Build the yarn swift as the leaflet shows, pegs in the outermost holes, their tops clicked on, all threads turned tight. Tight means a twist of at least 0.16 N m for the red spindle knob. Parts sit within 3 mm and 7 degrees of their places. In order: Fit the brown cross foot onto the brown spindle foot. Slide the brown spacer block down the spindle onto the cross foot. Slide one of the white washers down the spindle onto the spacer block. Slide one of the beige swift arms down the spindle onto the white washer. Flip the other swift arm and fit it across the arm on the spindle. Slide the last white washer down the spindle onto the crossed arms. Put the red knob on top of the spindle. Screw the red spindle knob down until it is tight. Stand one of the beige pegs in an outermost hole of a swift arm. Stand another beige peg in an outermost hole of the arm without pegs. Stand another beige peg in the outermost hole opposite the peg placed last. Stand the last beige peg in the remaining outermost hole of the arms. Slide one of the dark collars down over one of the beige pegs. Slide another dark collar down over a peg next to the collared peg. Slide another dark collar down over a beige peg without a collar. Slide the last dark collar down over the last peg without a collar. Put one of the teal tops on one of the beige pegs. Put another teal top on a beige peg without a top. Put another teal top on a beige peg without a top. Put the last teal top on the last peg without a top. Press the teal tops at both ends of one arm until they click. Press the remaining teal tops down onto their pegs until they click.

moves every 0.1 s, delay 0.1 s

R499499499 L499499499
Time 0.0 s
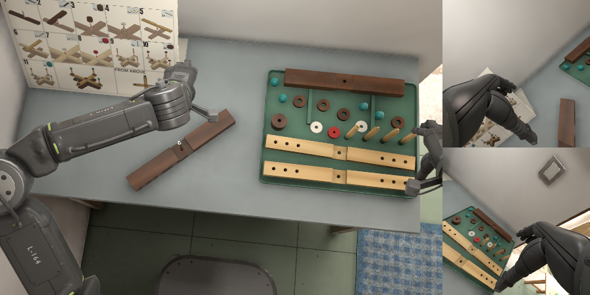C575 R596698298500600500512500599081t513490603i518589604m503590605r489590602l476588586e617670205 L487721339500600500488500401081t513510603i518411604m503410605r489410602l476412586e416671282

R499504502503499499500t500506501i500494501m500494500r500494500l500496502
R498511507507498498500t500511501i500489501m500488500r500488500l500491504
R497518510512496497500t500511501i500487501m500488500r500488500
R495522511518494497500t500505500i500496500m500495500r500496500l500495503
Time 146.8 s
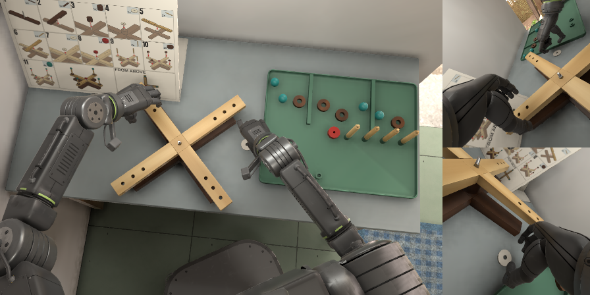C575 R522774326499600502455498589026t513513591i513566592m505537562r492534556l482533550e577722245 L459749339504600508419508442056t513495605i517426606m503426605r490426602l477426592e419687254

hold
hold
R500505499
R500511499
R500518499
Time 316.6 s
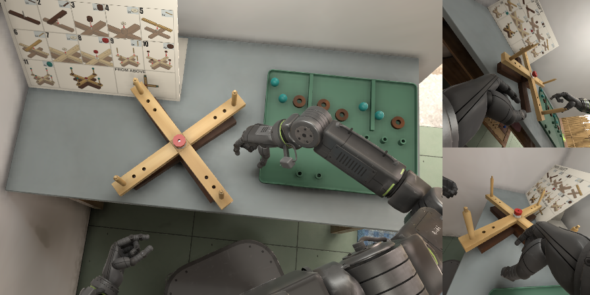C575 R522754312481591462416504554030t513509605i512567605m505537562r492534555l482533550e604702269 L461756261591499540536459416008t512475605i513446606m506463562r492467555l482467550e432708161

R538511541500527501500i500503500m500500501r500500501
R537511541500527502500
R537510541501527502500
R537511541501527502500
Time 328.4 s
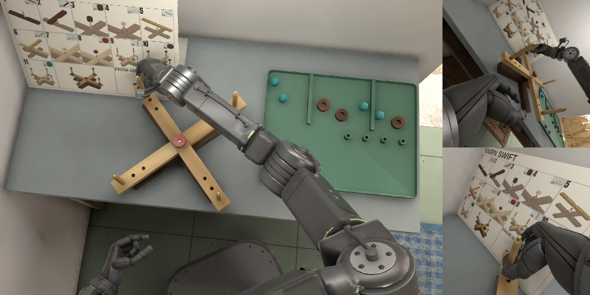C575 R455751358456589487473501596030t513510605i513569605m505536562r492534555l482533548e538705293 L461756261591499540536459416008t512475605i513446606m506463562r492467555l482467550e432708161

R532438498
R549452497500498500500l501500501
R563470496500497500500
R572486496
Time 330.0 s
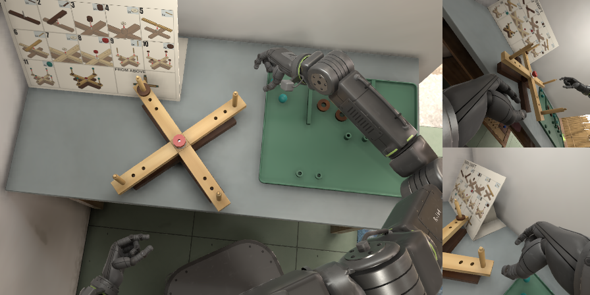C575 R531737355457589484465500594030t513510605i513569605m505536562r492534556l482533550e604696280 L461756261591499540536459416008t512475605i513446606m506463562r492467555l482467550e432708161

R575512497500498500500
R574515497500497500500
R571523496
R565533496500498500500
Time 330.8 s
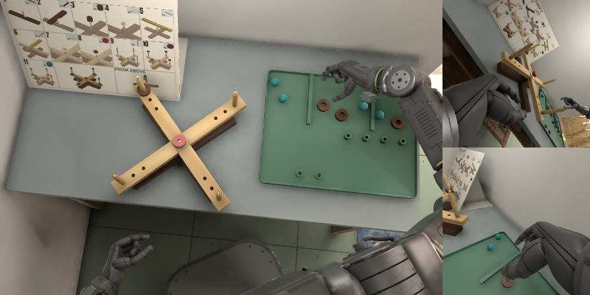C575 R573752354457588482460499592030t513510605i513569605m505536562r492534556l482533550e612692271 L461756261591499540536459416008t512475605i513446606m506463562r492467555l482467550e432708161

R501541498
R498524498
hold
hold
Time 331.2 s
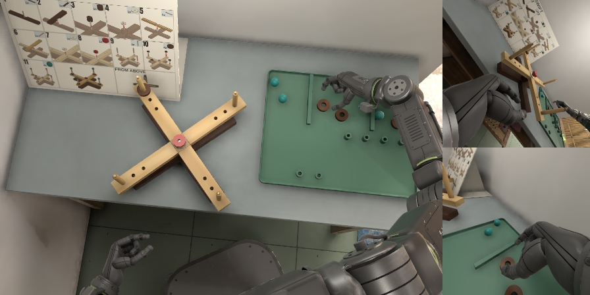C575 R575767353457588481460500592030t513510605i513569605m505536562r492534556l482533550e604700273 L461756261591499540536459416008t512475605i513446606m506463562r492467555l482467550e432708161

hold
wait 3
R499499499
hold
hold
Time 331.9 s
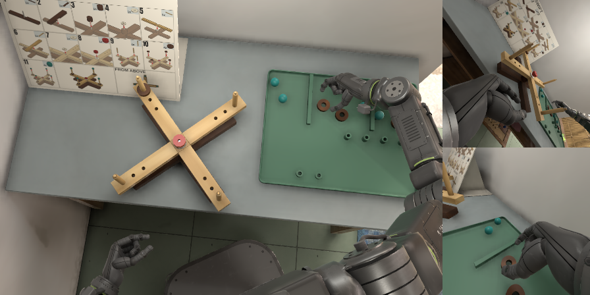C575 R575768353457588481460500592030t513510605i513569605m505536562r492534556l482533550e604700273 L461756261591499540536459416008t512475605i513446606m506463562r492467555l482467550e432708161

hold
R499506499
R499513498
R498521498
R498524499
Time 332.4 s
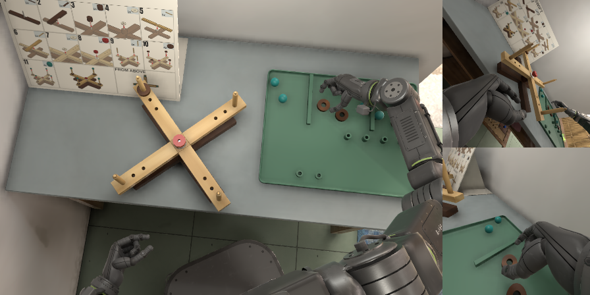C575 R575770353457588481460500592030t513510605i513569605m505536562r492534556l482533550e603701274 L461756261591499540536459416008t512475605i513446606m506463562r492467555l482467550e432708161

R499523499500500500500
R499519499
R500512499
hold
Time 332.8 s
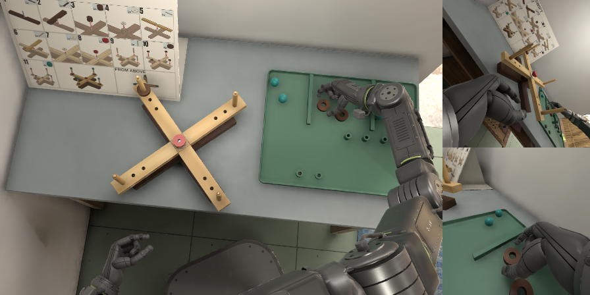C575 R574777353457588481460500592030t513510605i513569605m505536562r492534556l482533550e598704276 L461756261591499540536459416008t512475605i513446606m506463562r492467555l482467550e432708161

hold
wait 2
Rt500503500i500497500
Rt500505500i500495500
Ri500495500
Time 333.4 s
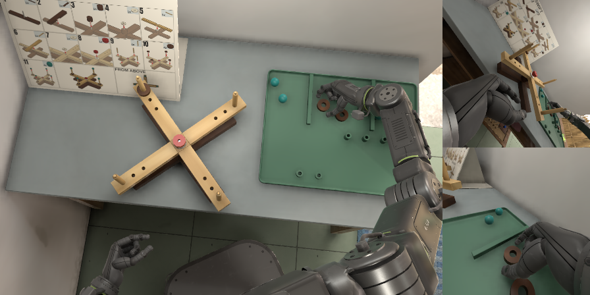C575 R574778353457588481460500592030t513510605i513568605m505536562r492534556l482533550e596704277 L461756261591499540536459416008t512475605i513446606m506463562r492467555l482467550e432708161

Rt499505500i500495500
Rt499504500i500496500
Rt499504500i500496500
Rt500504500i500496500
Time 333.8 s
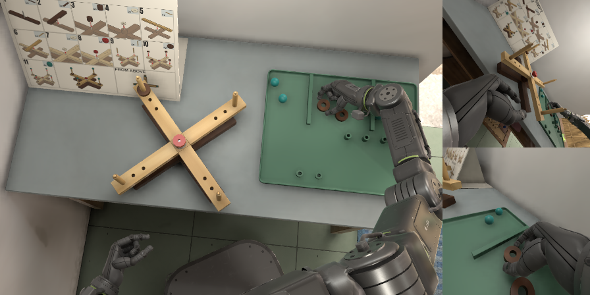C575 R574778353457588481460500592021t513515605i513562605m505536562r492534556l482533550e596704277 L461756261591499540536459416008t512475605i513446606m506463562r492467555l482467550e432708161

Rt500505500i500496500
Rt500506500i500496500
Rt500505499
Rt500511497i501489497m500500498r500500498l500500499
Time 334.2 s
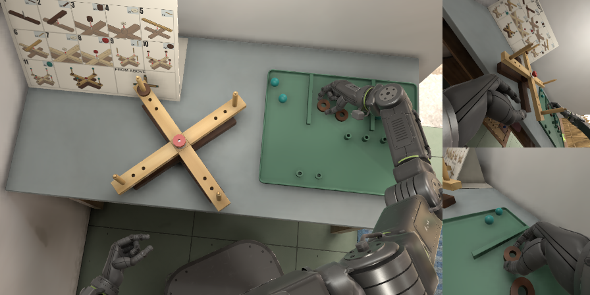C575 R574778353457588481460500592017t513518605i513559605m505536562r492534556l482533550e596704277 L461756261591499540536459416008t512475605i513446606m506463562r492467555l482467550e432708161

Rt501517495i503483495m500500497l500500498
R499498499t500512497i502488497r500500497
R498489498t500507499i501493499m500500497l501500498
R494479497500499500500r500500498l501500498
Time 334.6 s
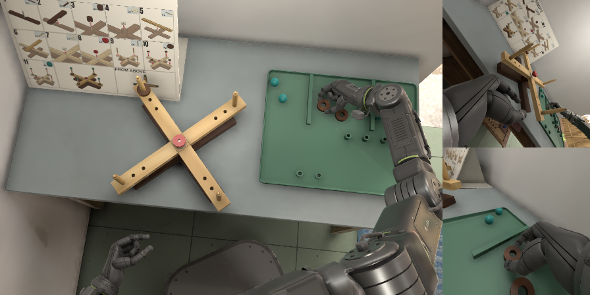C575 R574778353457588481460500592015t513519604i513558605m505536559r492534554l482533548e596704277 L461756261591499540536459416008t512475605i513446606m506463562r492467555l482467550e432708161

R480471490500497500500m500500497r500500498e525490484
R462467483500494501500t501509498i501491498r500500498l500500498e526488482
R447468476499492502500t501511497i501489497m500500497r500500498l500500498
R437470473499491503500t501513497i501487496r500500498
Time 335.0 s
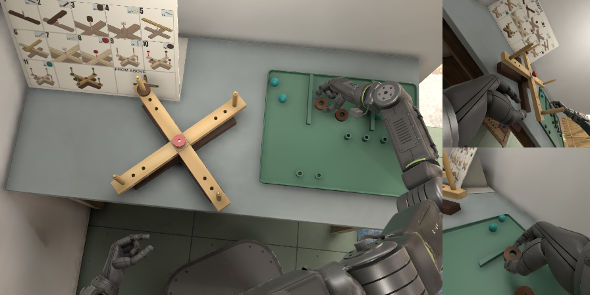C575 R570771351458589480458500591016t513519605i513559606m506536556r492534551l483533546e603702273 L461756261591499540536459416008t512475605i513446606m506463562r492467555l482467550e432708161

R433473471498490504500t501515497i502486496r500500498l500500498
R432475471498489504500t501517496i502484496m500501499r500501498l500501499
R432476471498489504500t501518495i502484495m500501499l500501499
R432476470498489504500m500501499r500501499
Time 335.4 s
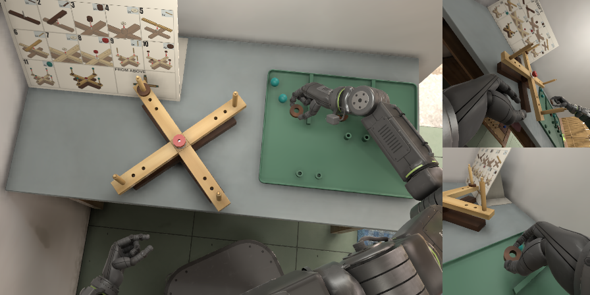C575 R550763343458587475449500586015t513519605i513558605m506537554r492534549l482534544e606700270 L461756261591499540536459416008t512475605i513446606m506463562r492467555l482467550e432708161

R431476471498489504500l500501499
R431476471498489504500
R431476471498489503500
R431476471498490502500t501516496i503483495r499501499
